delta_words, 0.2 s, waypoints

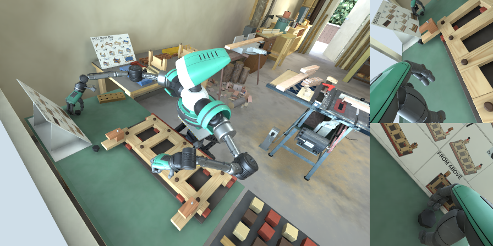R -588 822 941, -1 100 0, -46 -1 -89, 48, tips 15 15 124, 24 78 125, 6 78 125, -10 40 66, -22 39 59. L 13 679 449, -1 100 -1, 83 1 -56, 59, tips 15 -10 124, 24 -84 126, 6 -84 125, -10 -40 66, -21 -39 59. Base. Camera 849, 11 65 75, 99 -16 0

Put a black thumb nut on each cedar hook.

R up 1 tipaway 0 close 22t500512500i500488500m500488500r500500499l500499500 L away 1 cw 1 open 1t500500500i500500500m500499500r500499499l500499500 B500500500
